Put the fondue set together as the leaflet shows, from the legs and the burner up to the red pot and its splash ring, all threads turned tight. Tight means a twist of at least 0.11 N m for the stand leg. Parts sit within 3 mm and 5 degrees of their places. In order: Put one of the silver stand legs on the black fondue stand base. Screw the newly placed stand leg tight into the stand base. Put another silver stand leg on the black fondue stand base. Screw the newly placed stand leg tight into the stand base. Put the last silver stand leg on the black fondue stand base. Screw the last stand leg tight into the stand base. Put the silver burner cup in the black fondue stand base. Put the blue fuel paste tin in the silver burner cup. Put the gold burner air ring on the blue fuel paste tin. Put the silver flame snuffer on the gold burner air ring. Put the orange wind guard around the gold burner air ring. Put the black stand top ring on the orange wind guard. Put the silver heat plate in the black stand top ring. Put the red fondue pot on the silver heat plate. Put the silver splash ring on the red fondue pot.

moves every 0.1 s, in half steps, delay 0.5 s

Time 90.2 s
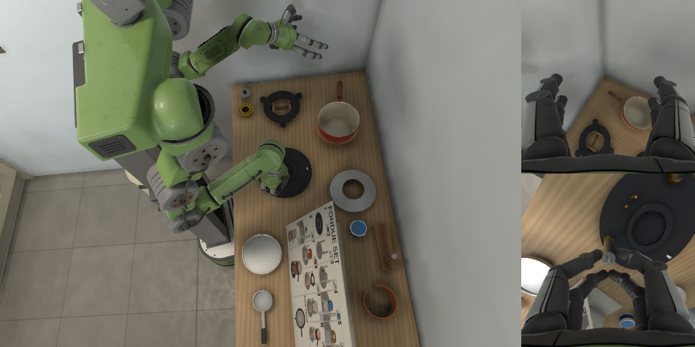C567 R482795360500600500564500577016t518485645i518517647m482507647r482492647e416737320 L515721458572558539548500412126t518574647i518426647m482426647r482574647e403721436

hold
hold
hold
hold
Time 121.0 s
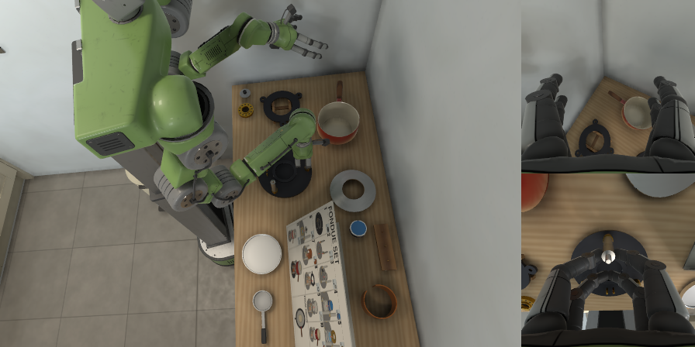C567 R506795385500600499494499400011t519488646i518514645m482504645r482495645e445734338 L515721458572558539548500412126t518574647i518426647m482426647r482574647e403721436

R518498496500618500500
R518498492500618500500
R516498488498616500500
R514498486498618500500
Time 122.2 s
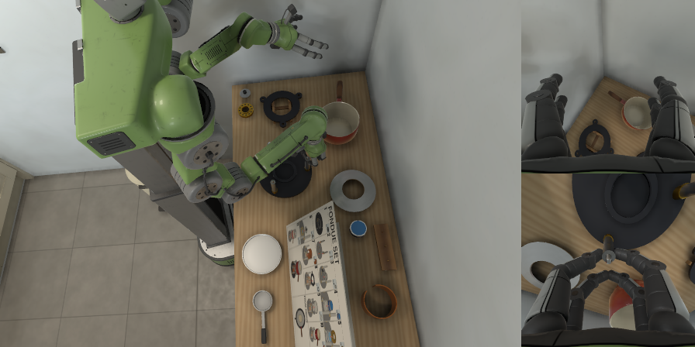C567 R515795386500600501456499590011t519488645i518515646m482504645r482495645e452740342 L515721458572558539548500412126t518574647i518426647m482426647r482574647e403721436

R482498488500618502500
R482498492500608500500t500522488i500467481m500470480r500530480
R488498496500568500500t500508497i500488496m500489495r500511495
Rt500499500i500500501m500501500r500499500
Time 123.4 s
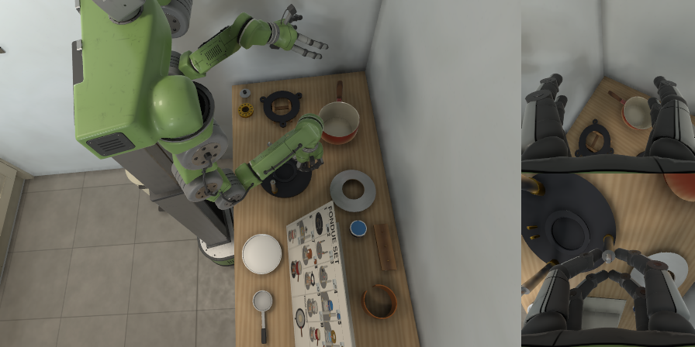C567 R511795379500600500598500518016t519485646i518517646m482507645r482493645e447743339 L515721458572558539548500412126t518574647i518426647m482426647r482574647e403721436

R506498500500452500500i500498500
R514500504500408500500
R516500508500388500500m500501500
R512498512500386500500
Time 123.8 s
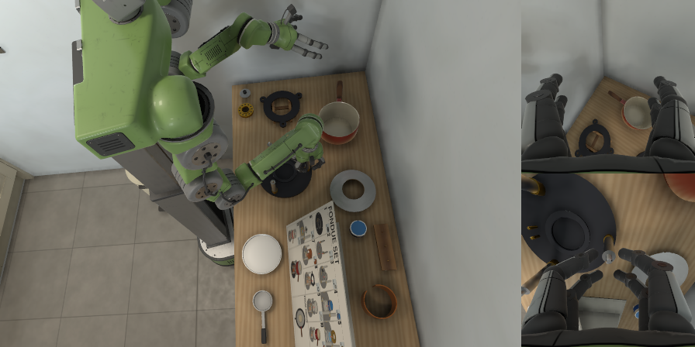C567 R511795379500600500598500519028t519479646i518523646m482517646r482482646e447743339 L515721458572558539548500412126t518574647i518426647m482426647r482574647e403721436

R508498514500384500500
R506498516500382500500
R502500518500384500500
R498500518502384500500
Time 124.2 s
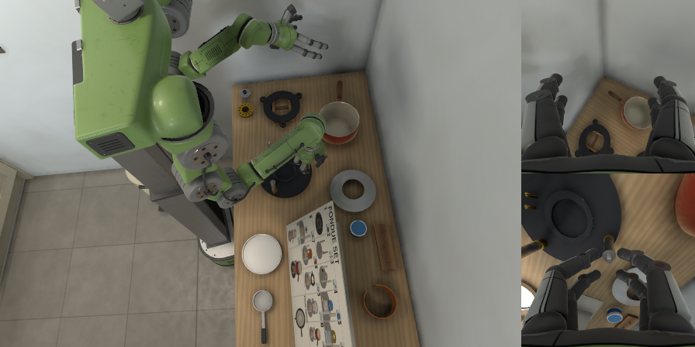C567 R513795380500600500580500560025t519480647i518521647m482520647r482480647e448742340 L515721458572558539548500412126t518574647i518426647m482426647r482574647e403721436

R494498516502384500500
R490498514500384500500
R488500512500384500500
R486498510500386500500
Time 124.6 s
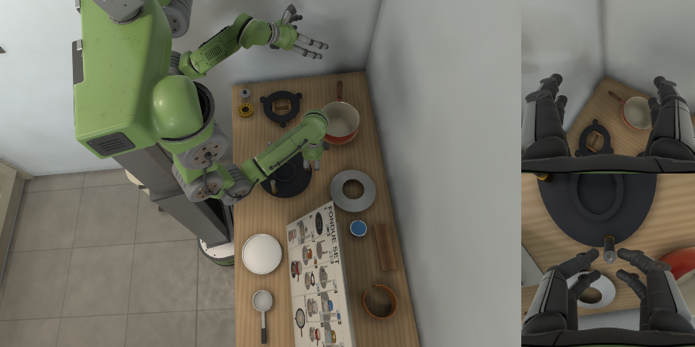C567 R515795383500600500506500600025t519480647i518521647m482520647r482480647e451741341 L515721458572558539548500412126t518574647i518426647m482426647r482574647e403721436

R482498508500386500500
R480500504502384500500
R480500500502384500500
R482498496500386500500
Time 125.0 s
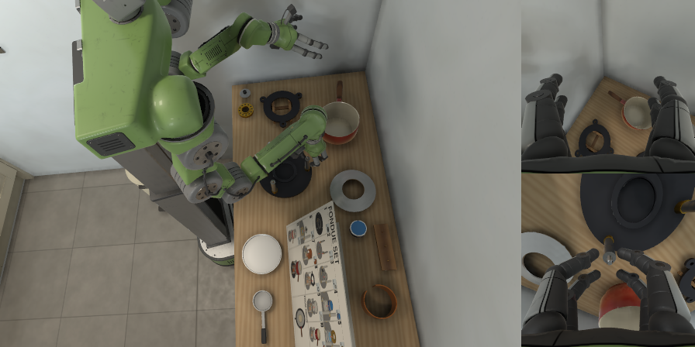C567 R514795387500600500427500569025t519480647i518521647m482520647r482480647e452740342 L515721458572558539548500412126t518574647i518426647m482426647r482574647e403721436

R482498492500384500500
R484500488500384500500
R488500486500384500500
R490498484500384500500
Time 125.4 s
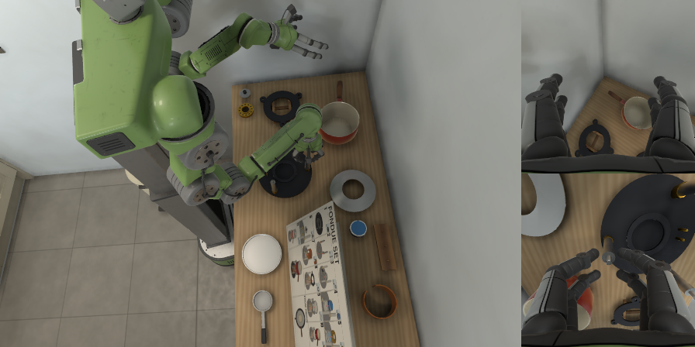C567 R510795388499600500401499489025t519480647i518521647m482520647r482480647e450738342 L515721458572558539548500412126t518574647i518426647m482426647r482574647e403721436

R494498482502384500500
R498500480502384500500
R502500480500384500500
R506500482500384500500
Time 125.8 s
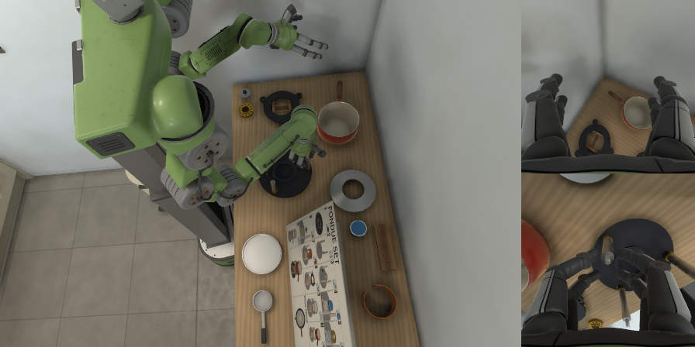C567 R507795387500600499443499417025t519480647i518521647m482520647r482480647e448737339 L515721458572558539548500412126t518574647i518426647m482426647r482574647e403721436

R508500486500384500500
R510500488500392500500t500503500i500497500m500497500r500503500
R508498494500432500500t500505500i500495500m500495500r500505500
R502498498500476498500t500505500i500495500m500495500r500505500
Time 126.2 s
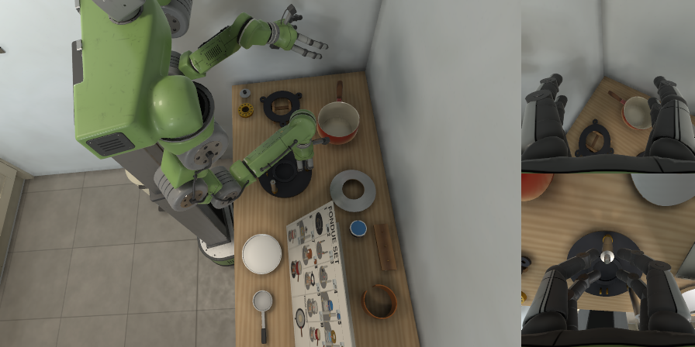C567 R506795383500600500527500404025t519480647i518521647m482520647r482480647e445734337 L515721458572558539548500412126t518574647i518426647m482426647r482574647e403721436

Rt500505500i500495500m500495500r500505500
R498500498500500500500t500505500i500495500m500495500r500505500
Rt499500500i500499500m500495500r500505500
Rm500495500r500505500
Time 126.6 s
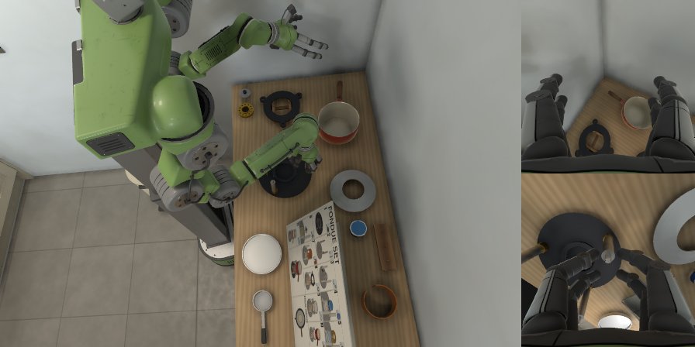C567 R508795380500600500588500452022t519482647i518520647m482519647r482481647e444732337 L515721458572558539548500412126t518574647i518426647m482426647r482574647e403721436

Rt500500499i500500499m500495500r500505500
Rm500495500r500505500
Rm500495500r500505500
Rt500512496i500483494m500486493r500514493
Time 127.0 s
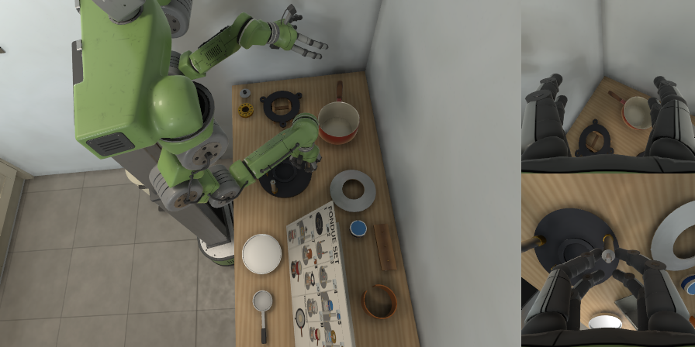C567 R508795380500600500590500456015t519486647i518516647m482513647r482487647e444732337 L515721458572558539548500412126t518574647i518426647m482426647r482574647e403721436

Rt500519491i500472487m500476485r500524485
Rt500515493i500477490m500481488r500519488
Rt500516493i500477490m500480489r500520489
Rt500517493i500476489m500479489r500520489
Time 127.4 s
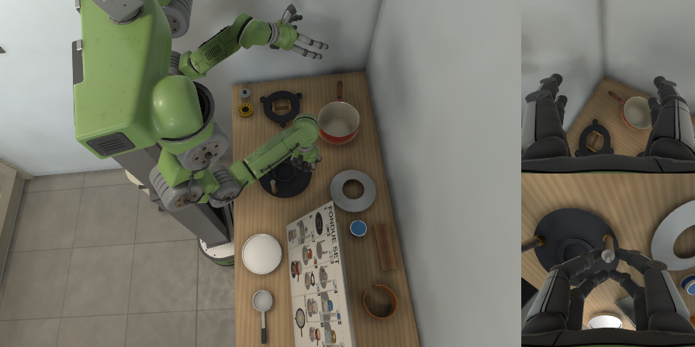C567 R508795380500600500590500456016t519485647i518517647m482508647r482493647e444732337 L515721458572558539548500412126t518574647i518426647m482426647r482574647e403721436

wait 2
R494498506500548500500
R490498510500594500500
R490498514500612500500t500518491i500474487m500477487r500523487
R492500516500614500500t500521489i500470485m500473484r500526484
R498500516500614498500t500524487i500466481m500470480r500530480
R502498516500612500500t500527484i500462477m500466476r500534476
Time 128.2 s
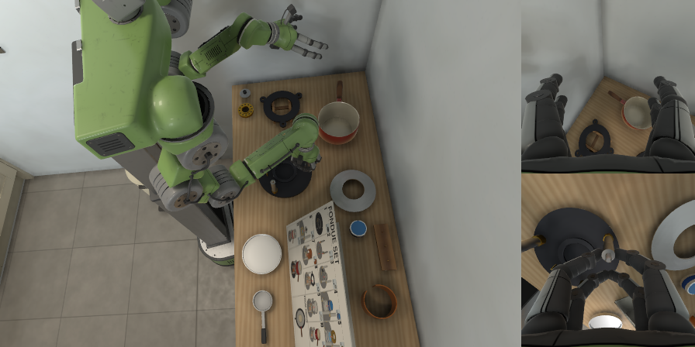C567 R508795380500600500590500456012t519487647i518515646m482505646r482495645e444732337 L515721458572558539548500412126t518574647i518426647m482426647r482574647e403721436

R504498514500596500500t501530482i500460473m500463472r500537472
R506498510500578500500t501531480i500458471m500462470r500538470
R508498506500570500500t501531481
R508498506500568498500
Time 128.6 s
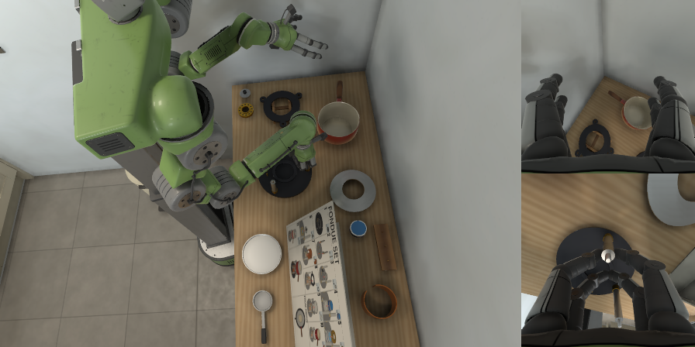C567 R506795382500600500534500406011t518487647i518514646m482505645r482495645e444734337 L515721458572558539548500412126t518574647i518426647m482426647r482574647e403721436

R510498504500568498500
R510498502500566500500
R510498502498568500500
R510498500498568500500
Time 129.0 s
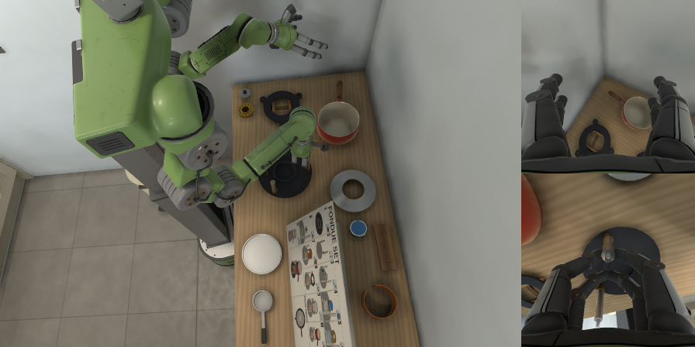C567 R506795386499600500464500407010t518488646i518514646m482505645r482495645e446736338 L515721458572558539548500412126t518574647i518426647m482426647r482574647e403721436

R512498498500568500500
R510498496500564498500
R506498496500540498500
R502498494
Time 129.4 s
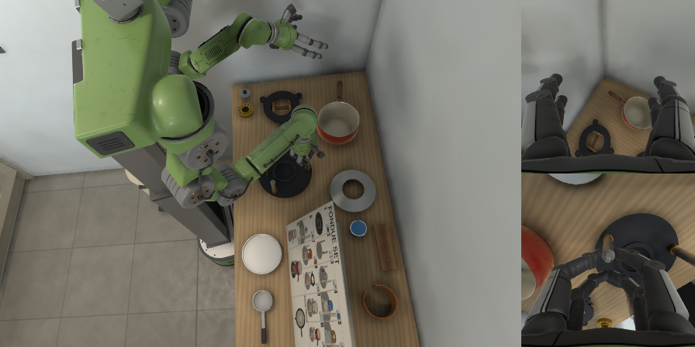C567 R508795388499600500424500435010t518488646i518514646m482505645r482495645e448737340 L515721458572558539548500412126t518574647i518426647m482426647r482574647e403721436

hold
R500498494498502500500
Ri499457471
Ri499458471
